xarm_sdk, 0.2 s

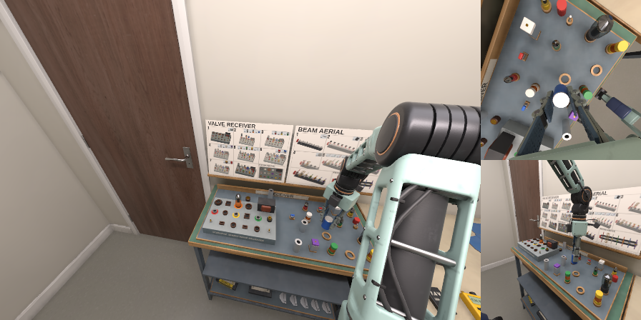R 504 -141 119, 0 0 -100, -71 -70 0, 31. Base. Camera 7 151 714, 82 15 -55, 18 -98 0
arm.set_servo_cartesian([503.6, -140.8, 118.5, -179.9, 0.2, -45.2])
arm.set_gripper_position(193)
base.move(0.0, 0.0, 0.0)

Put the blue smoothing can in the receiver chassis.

arm.set_servo_cartesian([511.9, -99.4, 141.3, -180.0, 0.3, -45.2])
arm.set_gripper_position(134)
base.move(-0.1, -0.1, 0.0)
